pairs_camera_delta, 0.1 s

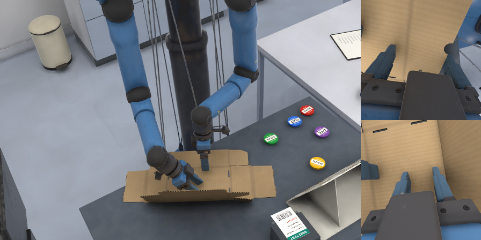R 68 252 1736, 67 55 50, -3 69 -72, 45. L 98 151 1830, 10 74 66, 3 -67 74, 94. Base. Camera 1412, -11 -71 -69

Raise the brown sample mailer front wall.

R: position x=+1 y=+6 z=+11 rotation rx=+0.4 ry=-0.8 rz=+0.3 grip=+1 | L: position x=-2 y=-2 z=-17 rotation rx=-0.9 ry=+0.0 rz=+0.1 grip=-1
